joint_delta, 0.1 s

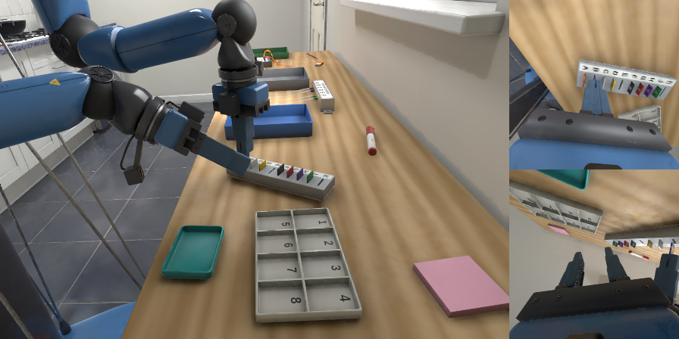R joints -52 -13 101 -53 -58 41, 436 -12 101, 85 -3 -53, -23 88 -41, 40. L joints -14 1 99 0 -100 -107, 435 130 66, 0 0 -100, 86 -51 0, 1. Torso joints 766. Camera 492 -468 337, -6 88 -48, 100 3 -6

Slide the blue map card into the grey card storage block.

L499500492499507502499
